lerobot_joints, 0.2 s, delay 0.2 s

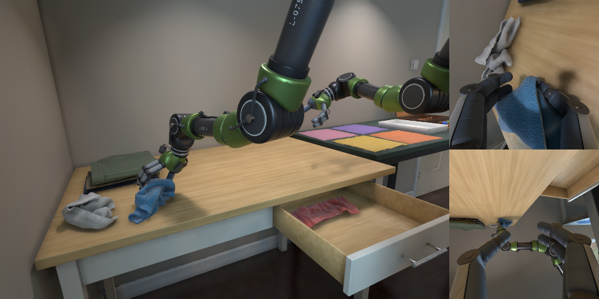R joints 12 19 82 62 -84 171, 573 -128 1021, -31 76 -57, -93 -37 0, 43, tips 0 -31 145, 12 30 146, -12 30 146. L joints 16 17 70 -7 -67 90, 591 487 869, 5 77 -64, 40 -60 -69, 38, tips 0 28 145, 12 -27 147, -12 -27 147. Torso joints 721. Base. Camera -201 533 1184, 90 -36 -26, -38 -92 -5
{"right_j1.pos": 11.9, "right_j2.pos": 19.4, "right_j3.pos": 81.7, "right_j4.pos": 62.2, "right_j5.pos": -84.4, "right_j6.pos": 170.8, "right_grip.pos": 34, "right_thumb_x.pos": 0.0, "right_thumb_y.pos": -30.9, "right_thumb_z.pos": 145.3, "right_index_x.pos": 11.5, "right_index_y.pos": 29.5, "right_index_z.pos": 146.3, "right_middle_x.pos": -11.5, "right_middle_y.pos": 29.7, "right_middle_z.pos": 146.2, "left_j1.pos": 16.4, "left_j2.pos": 17.4, "left_j3.pos": 69.8, "left_j4.pos": -6.6, "left_j5.pos": -67.1, "left_j6.pos": 89.9, "left_grip.pos": 30, "left_thumb_x.pos": 0.0, "left_thumb_y.pos": 28.1, "left_thumb_z.pos": 145.2, "left_index_x.pos": 11.5, "left_index_y.pos": -26.9, "left_index_z.pos": 146.7, "left_middle_x.pos": -11.5, "left_middle_y.pos": -26.6, "left_middle_z.pos": 146.9, "t1.pos": 720.8, "forward.pos": 0.0, "left.pos": 0.0, "turn_left.pos": 0.0}

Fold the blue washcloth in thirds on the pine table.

{"right_j1.pos": 11.9, "right_j2.pos": 19.4, "right_j3.pos": 81.7, "right_j4.pos": 62.2, "right_j5.pos": -84.4, "right_j6.pos": 170.8, "right_grip.pos": 35, "right_thumb_x.pos": 0.0, "right_thumb_y.pos": -31.8, "right_thumb_z.pos": 145.3, "right_index_x.pos": 11.5, "right_index_y.pos": 29.3, "right_index_z.pos": 146.4, "right_middle_x.pos": -11.5, "right_middle_y.pos": 30.0, "right_middle_z.pos": 146.3, "left_j1.pos": 16.4, "left_j2.pos": 17.3, "left_j3.pos": 69.8, "left_j4.pos": -6.7, "left_j5.pos": -67.0, "left_j6.pos": 89.9, "left_grip.pos": 7, "left_thumb_x.pos": 0.0, "left_thumb_y.pos": 8.9, "left_thumb_z.pos": 139.3, "left_index_x.pos": 11.5, "left_index_y.pos": -12.0, "left_index_z.pos": 142.6, "left_middle_x.pos": -11.5, "left_middle_y.pos": -11.7, "left_middle_z.pos": 142.8, "t1.pos": 720.8, "forward.pos": 0.0, "left.pos": 0.0, "turn_left.pos": 0.0}
